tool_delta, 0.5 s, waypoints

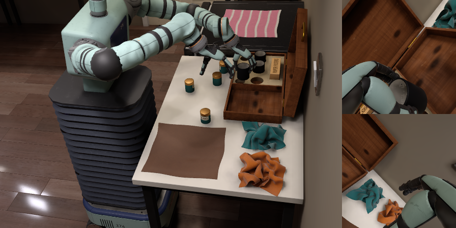R 74 791 1185, 0 100 0, 97 0 -24, 81, tips 13 -10 103, 18 89 104, 3 90 105. L 205 976 1475, -1 100 0, -93 -1 36, 44, tips 13 -9 105, 18 -66 105, 3 -66 105. Base. Camera 1087, -6 62 78, 100 10 0

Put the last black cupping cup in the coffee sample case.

R499500500 L454453520501499484484t501482498i500511498m500506499 B500501500
